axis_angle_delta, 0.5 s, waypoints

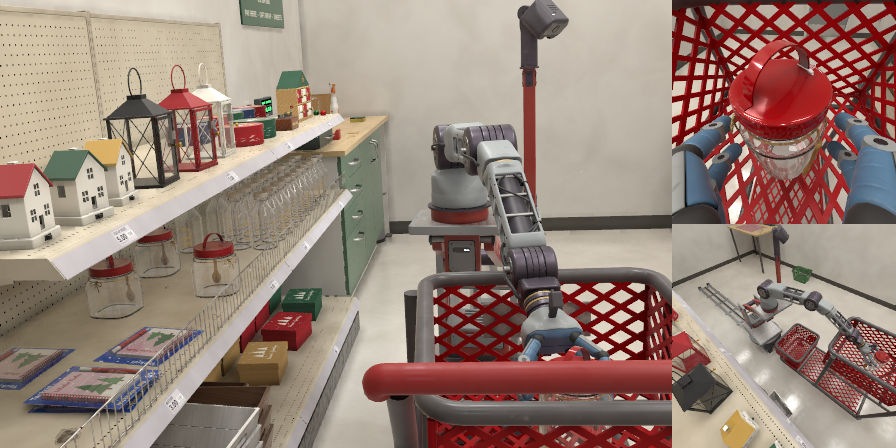R 1219 270 108, 81 23 -55, 28 -96 0, 113, tips 18 -64 146, 18 65 147, -18 60 147, -18 -60 147. Base. Camera 2271 241 631, -93 -28 -23, -28 96 -7

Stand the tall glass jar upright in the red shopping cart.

position: -5.4 -1.5 7.6; rotation: 0.04 0.97 0.24 0.2; gripper: 12.6; thumb: 0.0 -1.0 0.1; index: 0.0 0.9 0.0; middle: 0.0 1.4 0.0; ring: 0.0 -1.4 0.0
base: 0.0 0.0 0.0
